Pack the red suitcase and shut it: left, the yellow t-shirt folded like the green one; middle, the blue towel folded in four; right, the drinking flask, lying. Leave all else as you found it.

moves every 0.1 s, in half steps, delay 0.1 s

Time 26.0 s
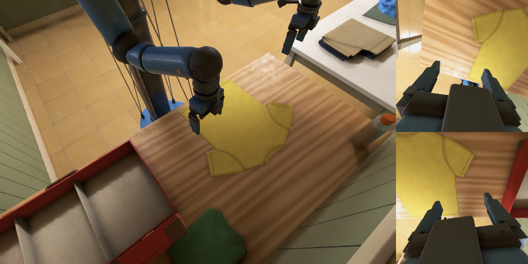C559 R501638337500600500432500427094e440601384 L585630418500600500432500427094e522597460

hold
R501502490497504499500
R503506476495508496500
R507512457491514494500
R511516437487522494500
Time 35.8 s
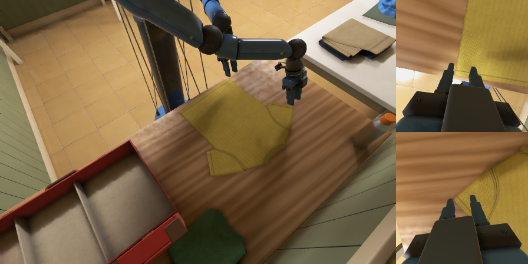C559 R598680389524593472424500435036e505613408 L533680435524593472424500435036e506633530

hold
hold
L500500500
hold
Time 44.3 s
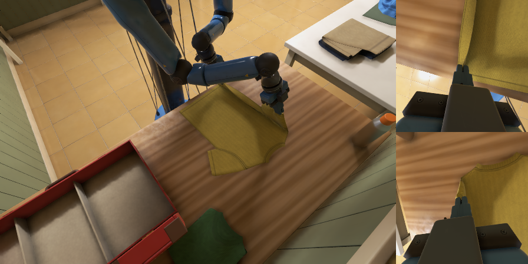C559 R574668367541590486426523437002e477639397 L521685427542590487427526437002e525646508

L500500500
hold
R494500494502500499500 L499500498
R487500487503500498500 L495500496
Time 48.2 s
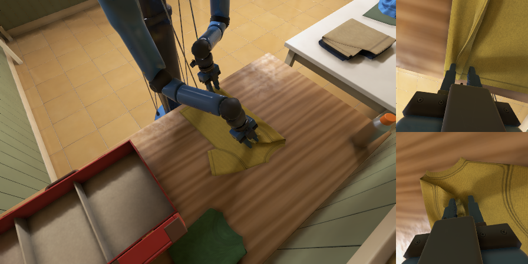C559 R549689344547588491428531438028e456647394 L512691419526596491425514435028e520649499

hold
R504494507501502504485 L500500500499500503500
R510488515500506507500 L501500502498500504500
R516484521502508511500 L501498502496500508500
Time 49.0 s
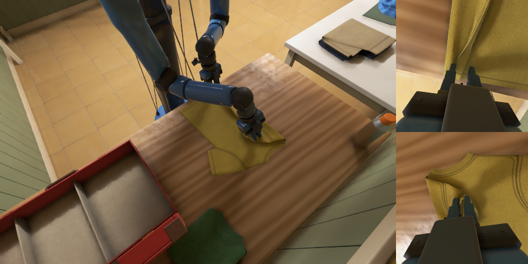C559 R553686350536593489420524445013e463645394 L512690419518597487425506434028e520648503

R518504524503512515500 L500500500497500507500
R518514527502516518500 L500504500
R515524531502518518500 L500506500
R509524528502518518500 L500506500
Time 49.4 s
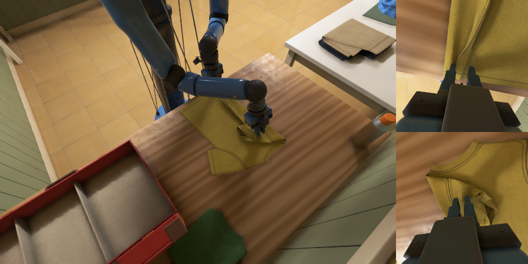C559 R557687355523597487412515454013e471641393 L512691419514598484424500434028e519648505

R500520519503516515500 L498506501
R488512508 L496504498
R476504499501502502500 L493502493
R466500492 L488500489
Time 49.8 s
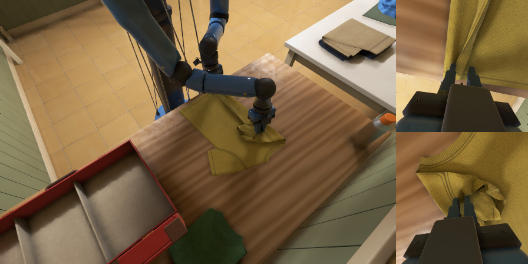C559 R557692360511599487407506464013e474640394 L512692418514598485424500434028e519648504

R460500486 L484500487
R456500484 L481500486
R454502485 L481500486
R457502485 L483500485
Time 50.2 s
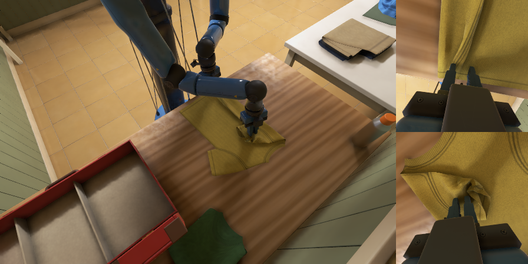C559 R549692357511599487407506464013e469643395 L509692416514598484425500434028e520649501

R460500486 L483500485
R458500487 L482502483
R456502488 L480502484
R461500488 L480500484
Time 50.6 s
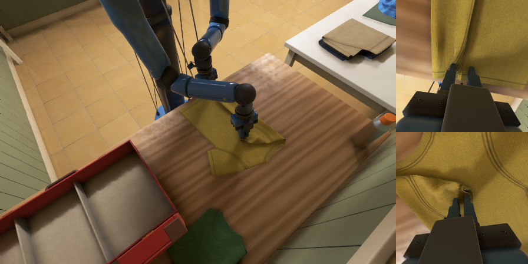C559 R538692354511599487407506464013e460646396 L504692412514598485424500434028e519650495

R466500489 L484500487
R472500490 L487498487
R480496492 L491496489
R485486491 L493488493
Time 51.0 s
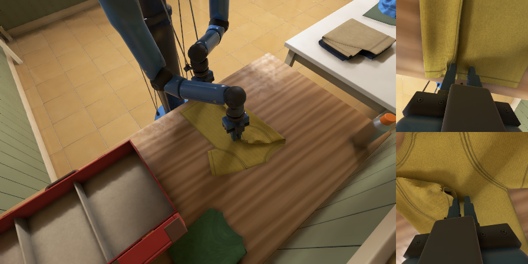C559 R532692351512599487407506464013e456648397 L501692409514598484424500434028e518650492

R489474491 L494478492
R491462494 L494470492
R494454494 L497464495
R496460498 L499468496
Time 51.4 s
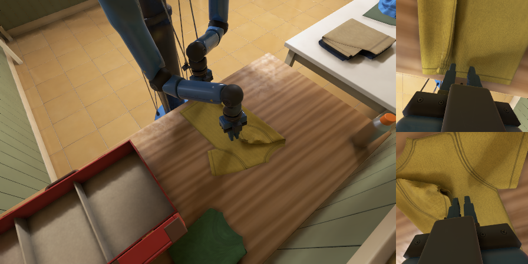C559 R529685349512599487407506464013e455648396 L499687407514598484424500434028e517651488

R499470498 L499476496
R500484500 L501488497
L501496502
R500500500
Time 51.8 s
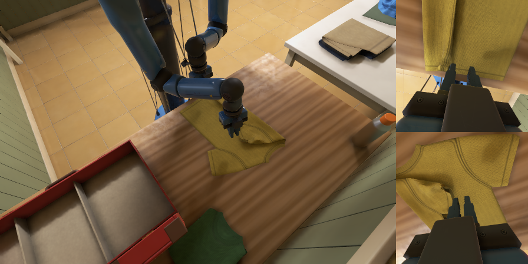C559 R528680349511599487407506464013e456647395 L499683407514598484425500434028e517651487

L500500500
R497498499500500500515 L503498501500500500504
R481492503497496499500 L522486500497500499500
R458484509496492501500 L543472500496500498500
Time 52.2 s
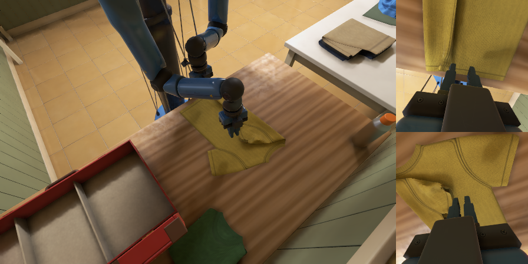C559 R528680349511599487407506464013e456647395 L500682407514598484424500434028e517651487

R435478514493486500500 L565458497494500494500
R420474517492482498500 L582446494493500493500
R416474517492480498500 L583446488493500493500
R421476519490480499500 L576450481493500493500
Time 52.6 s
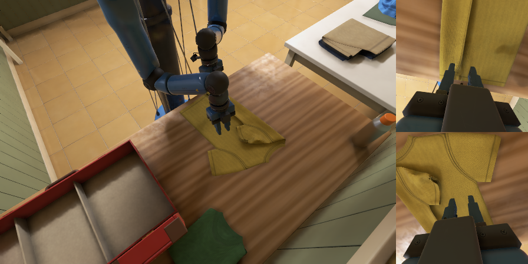C559 R513674352514597483412505453028e442651403 L516672406517596480424499435032e515651488

R428480521490480499500 L569458474492500491500
R433484522490480499500 L564466467492500491500
R443490526492482498500 L559476463493500493500
R454496528493486500500 L552486459493500493500
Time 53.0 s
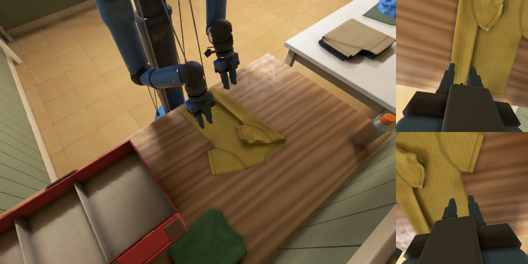C559 R498671357518596478420502441028e431651411 L529664400521594474424499435032e514651483

R462500533496492501500 L543496450
R464502536499496498500 L537502437
R465506535 L530504422499500498500
R467510534503500498500 L524506412496500498500
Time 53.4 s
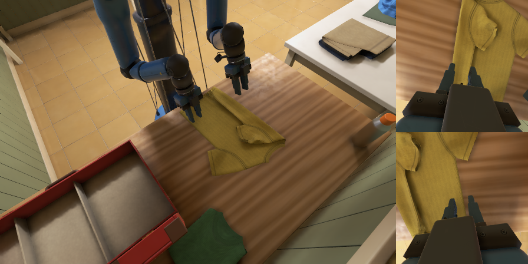C559 R488670365521595476424500435028e416649421 L541663387524593472424500435032e516651468

R470512534 L514510405
R470514534 L506512400
R473514532502500499500 L499512400499500498500
R477514530 L490512401
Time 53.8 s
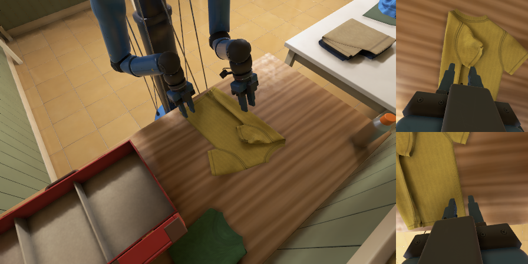C559 R482673372522595478424502435028e408646426 L543665368525592471424500435032e518648456

R480514528503500498500 L481514407497500499500
R480516525 L474514414
R484514523501500497500 L465514425497500499500
R489512519 L454516434
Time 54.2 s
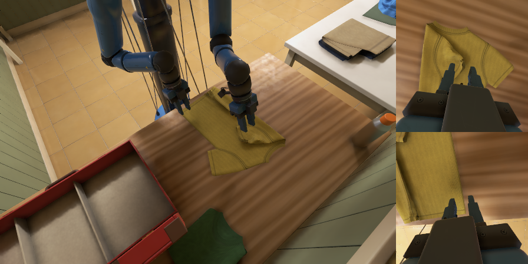C559 R477676378523595479424504435028e399642431 L540668347526592470424500435032e518642440

R492512517 L445518435
R493514519 L440520434
R495514518 L436522432
R498514516 L435524430
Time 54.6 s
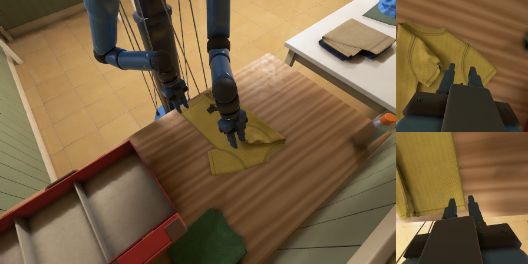C559 R475679382524595479424505435028e392639431 L529672332526592470424500434032e514635428

R500516514 L438526435
R500518514 L446532444
R502526513 L457540457
R502532511 L467548469
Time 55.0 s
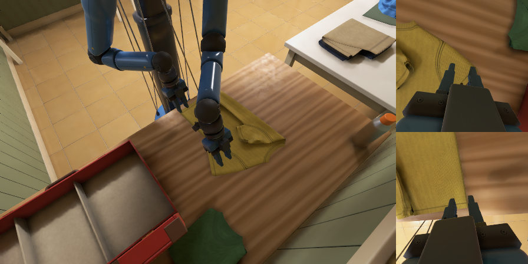C559 R475683385524595479424505435028e388637428 L516679318526592470424500434032e508624416

R502534506 L478550481
R502532503 L489544491
R501518502 L495526496
hold
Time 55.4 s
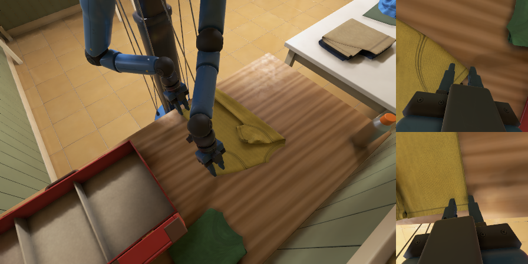C559 R475691387524595479424505435028e386637426 L511690313526592469424500435032e505614407

hold
hold
R498504501 L501504502
R497508499502500499500 L504508502499500498500
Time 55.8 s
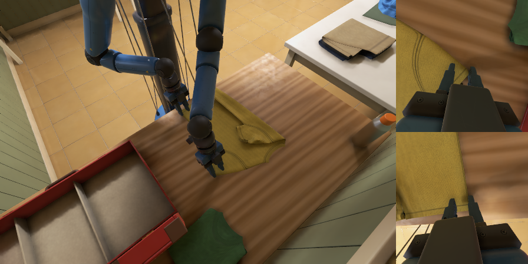C559 R475691387524595479424505435028e386637426 L511690313526591469424499435032e505614407

R497510499 L504510502
R496508501 L503508501
R497504499 L503504501
hold
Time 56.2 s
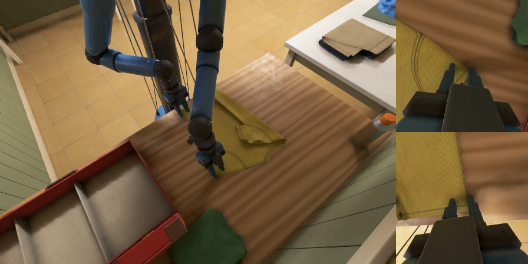C559 R475693387524595480424506435028e386636428 L511692313527591469424500435032e505614407

R500500500
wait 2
R501502502 L498502501
R501506502
R500506500 L500502500
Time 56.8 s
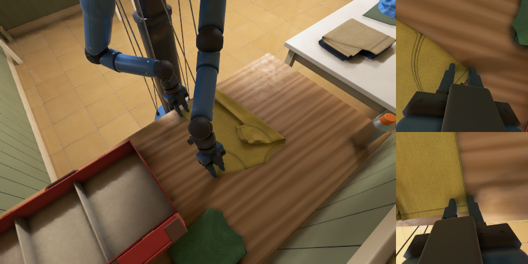C559 R475693387524595480424506435028e386636428 L511693313527591469424500435032e505614407

R498508501 L502504499
hold
L500504500502500499500
R498506501
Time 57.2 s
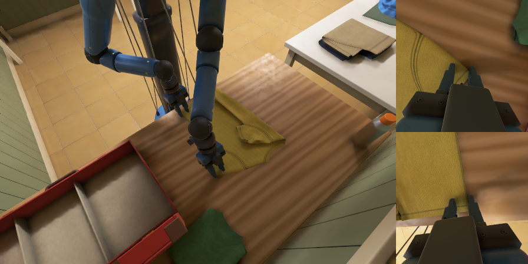C559 R475693387525595480424506435028e386636428 L511693313527591469424500435032e505613407

R498506501501500502494 L501506502500500500493
hold
hold
hold
